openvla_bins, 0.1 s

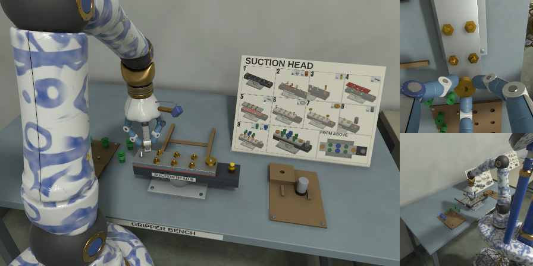R -140 27 826, -1 81 59, -72 40 -56, 22, tips 0 -20 146, 15 9 146, -17 9 146. Base. Camera 1494, 1 -81 -59

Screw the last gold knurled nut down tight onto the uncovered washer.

124 129 129 128 126 128 13 128 128 128 128 128 128 128 128 128 128 128 128
